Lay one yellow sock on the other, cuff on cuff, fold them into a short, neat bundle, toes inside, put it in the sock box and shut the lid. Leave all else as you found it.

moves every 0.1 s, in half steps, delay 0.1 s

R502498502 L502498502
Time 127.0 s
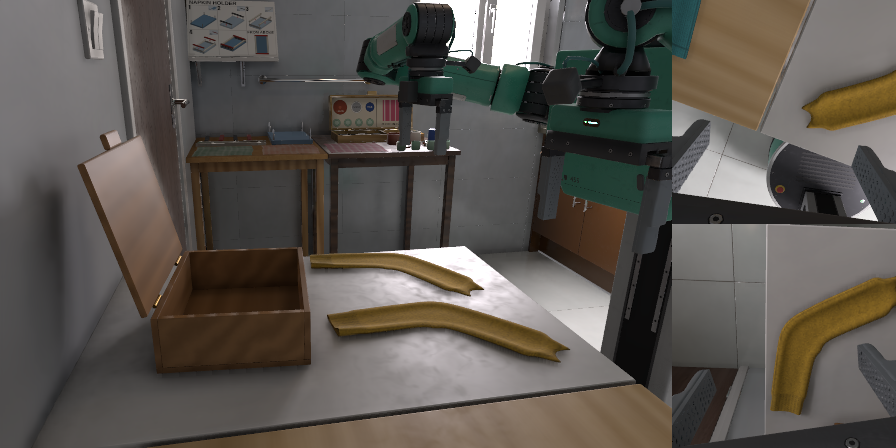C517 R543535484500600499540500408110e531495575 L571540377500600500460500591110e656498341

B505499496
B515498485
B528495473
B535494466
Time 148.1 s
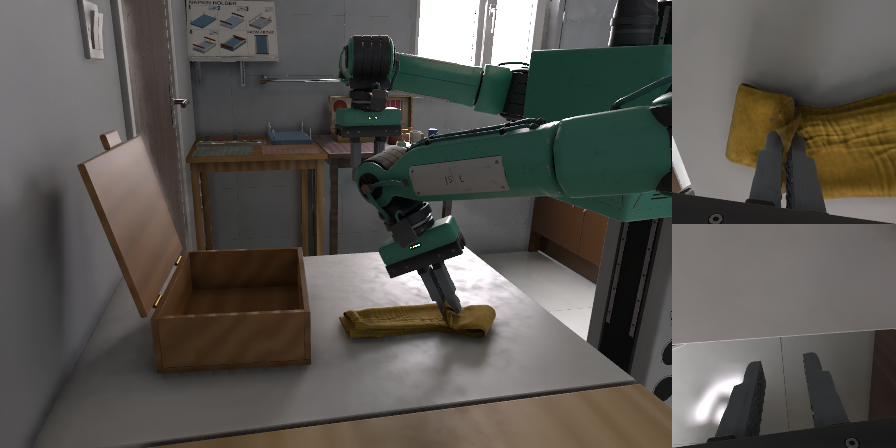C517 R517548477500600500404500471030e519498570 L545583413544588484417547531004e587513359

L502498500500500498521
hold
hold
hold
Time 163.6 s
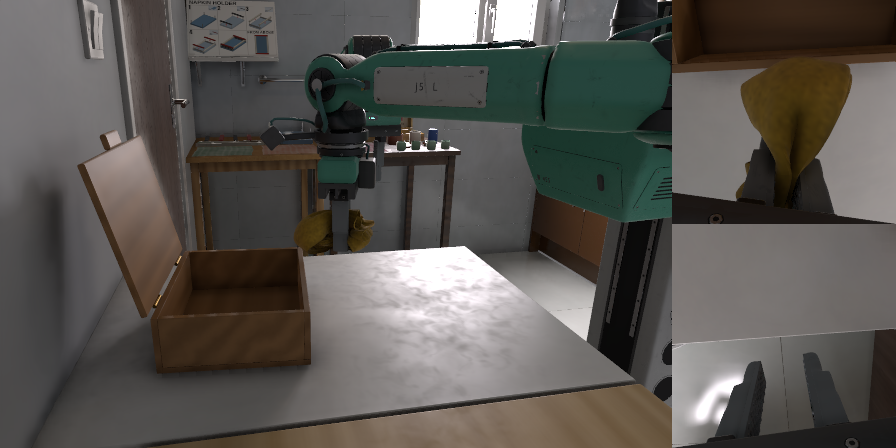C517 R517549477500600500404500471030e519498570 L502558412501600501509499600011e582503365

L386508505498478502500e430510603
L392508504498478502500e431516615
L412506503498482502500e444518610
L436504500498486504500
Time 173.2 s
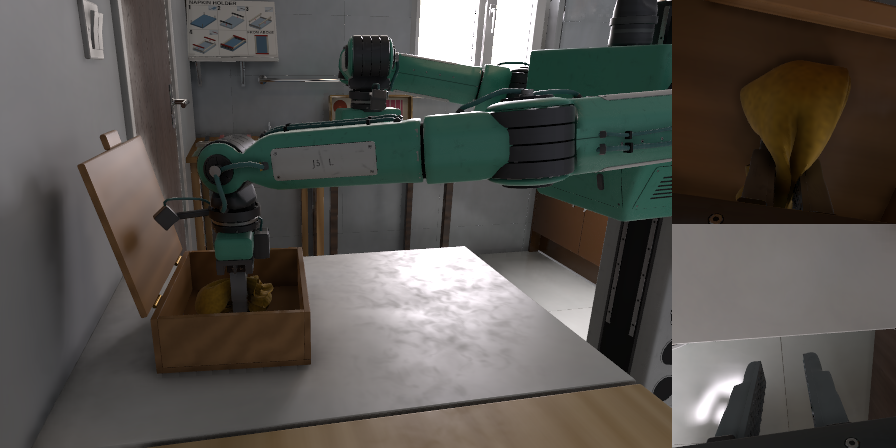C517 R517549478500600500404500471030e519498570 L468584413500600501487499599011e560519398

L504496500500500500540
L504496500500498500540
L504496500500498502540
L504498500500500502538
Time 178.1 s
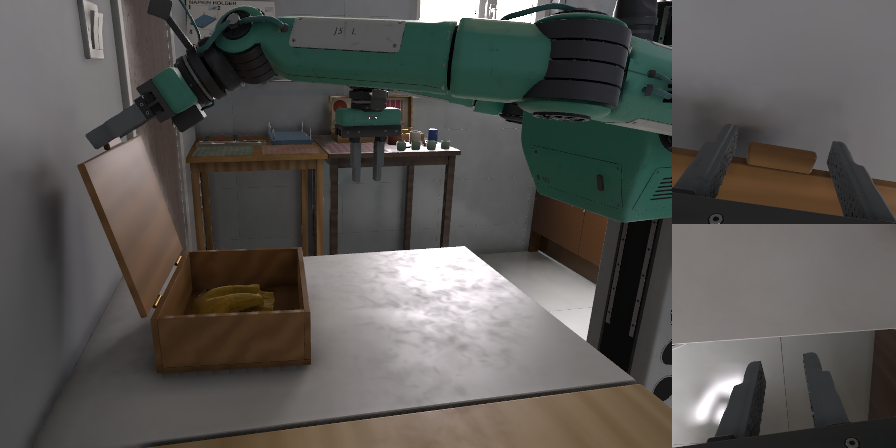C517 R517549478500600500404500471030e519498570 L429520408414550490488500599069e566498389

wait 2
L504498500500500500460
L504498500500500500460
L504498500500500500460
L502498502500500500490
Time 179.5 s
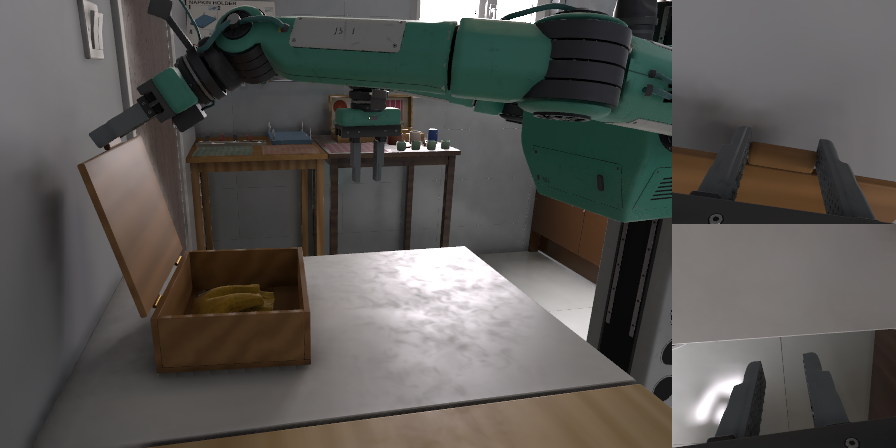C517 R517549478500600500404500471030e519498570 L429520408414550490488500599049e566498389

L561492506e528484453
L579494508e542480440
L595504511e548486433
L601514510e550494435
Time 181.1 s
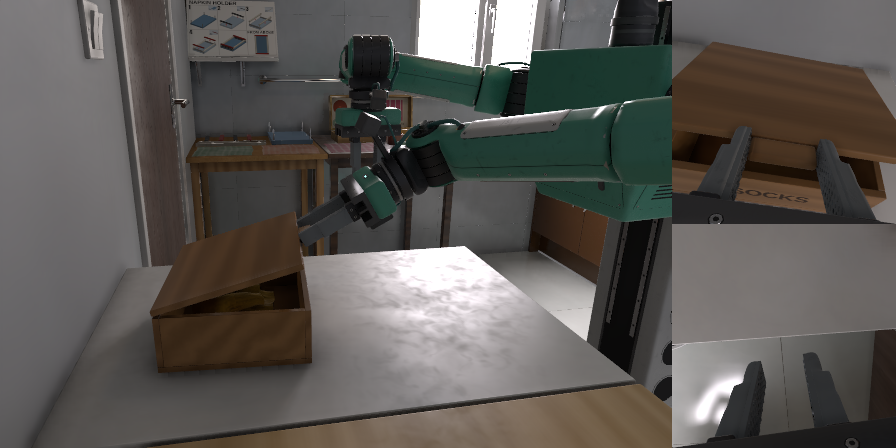C517 R517548477500600500404500471030e519498570 L491556416414549489487500599050e596510352

L510548503
L506530501
L504518502
L504510502
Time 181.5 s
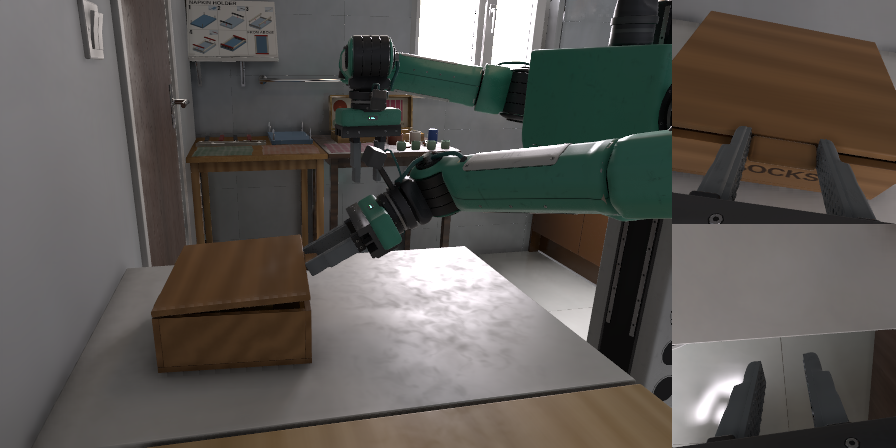C517 R517549477500600500404500471030e519498570 L492565416414549489488500599049e597517352

L504506502
L504506502
L504506502
L504506502e498496500
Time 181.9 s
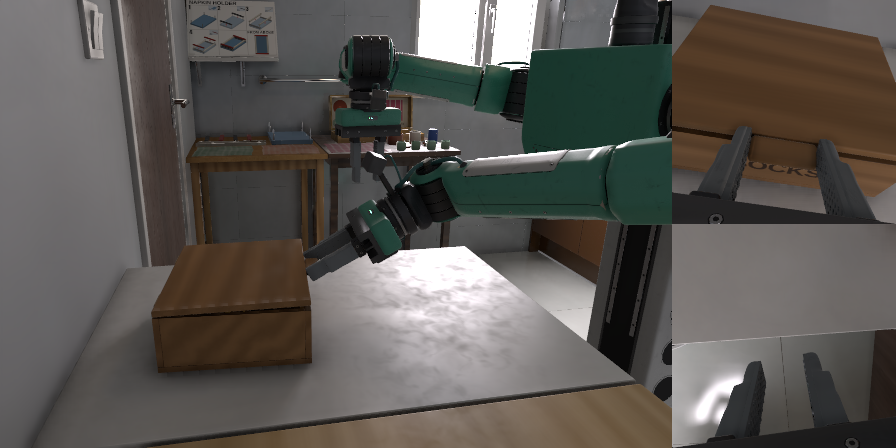C517 R517549477500600500404500471030e519498570 L492567416414549489488500599049e597518352

L504504502
L502504502
L502506502
L502506502
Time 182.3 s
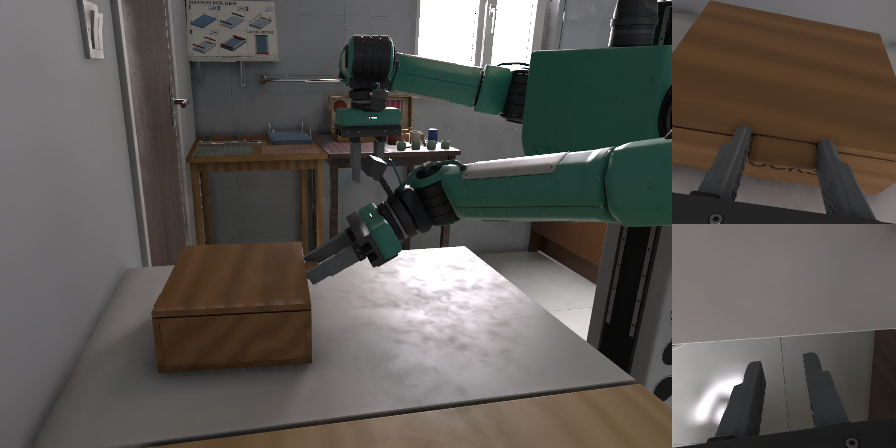C517 R517548477500600500404500471030e519498570 L492568416414549489488500599049e596518352

hold
hold
L504506502500500498540
L504504502500500498540
L500498500500500500536
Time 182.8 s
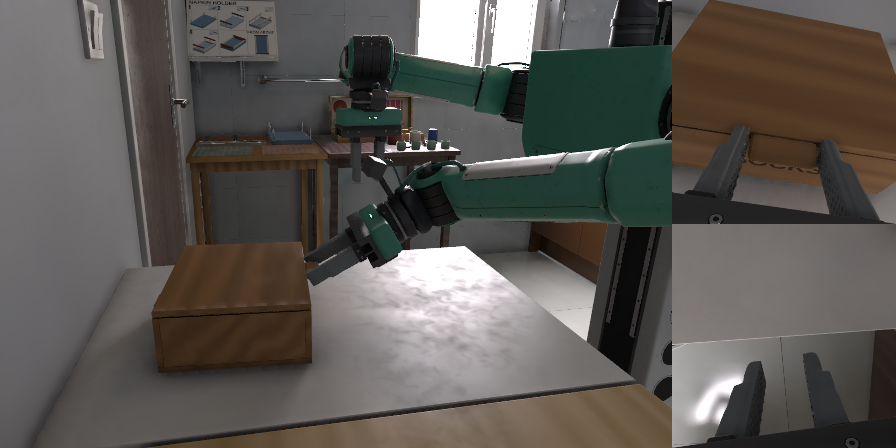C517 R517549477500600500404500471030e519498570 L493569416414550489488500599064e596518352

L500494500
L506492501
L520484502
L537470504
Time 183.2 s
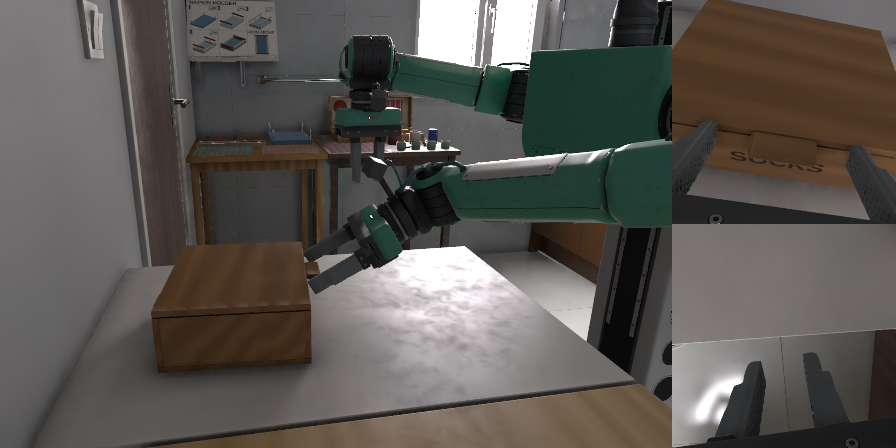C517 R517549477500600500404500471030e519498570 L493568416414550489488500599100e597518352

L549448505e521470484
L553430507e525456484
L549420505
L545426506
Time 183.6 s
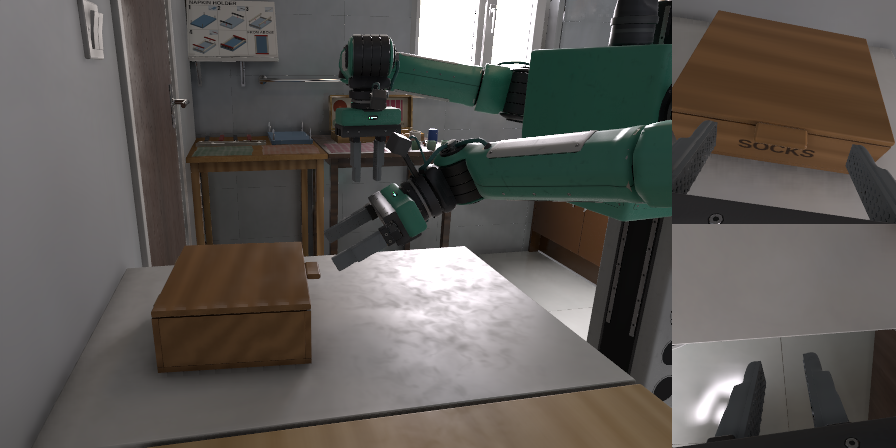C517 R517548477500600500404500471030e519497570 L502558417414550490488500599100e601512348

L535438505
L524458504
L512478503
hold
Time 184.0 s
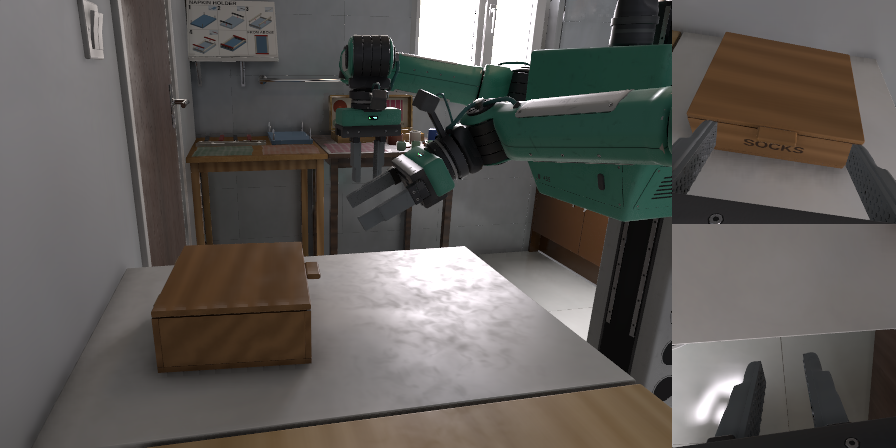C517 R517548477500600500404500471030e519498570 L510546418414550490488500599100e606507346

hold
hold
hold
hold
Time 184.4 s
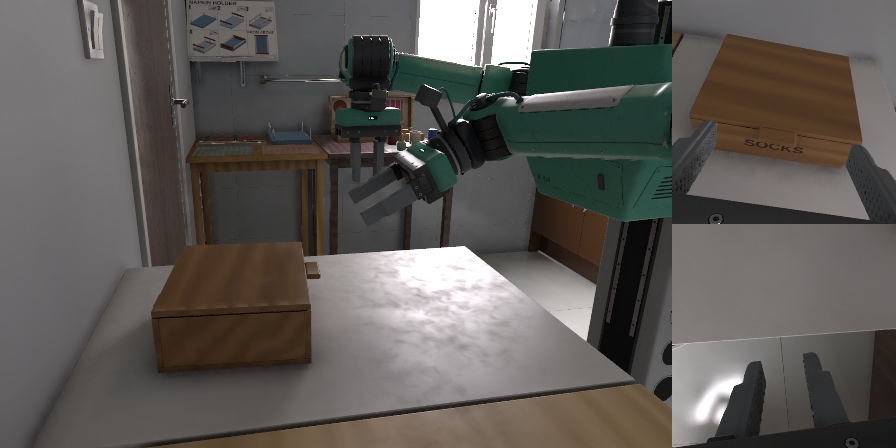C517 R517549477500600500404500471030e519498570 L510545418414550490488500599100e606506346

hold
hold
hold
hold
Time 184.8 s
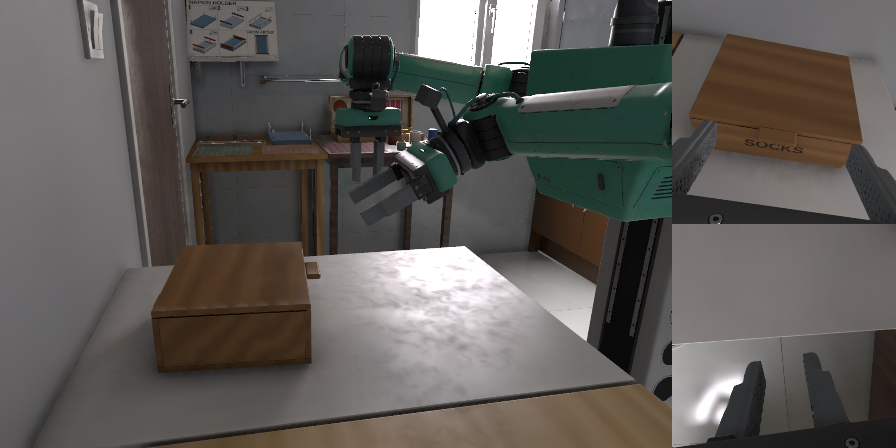C517 R517549477500600500404500471030e519498570 L510545418414550490488500599100e606506346

done
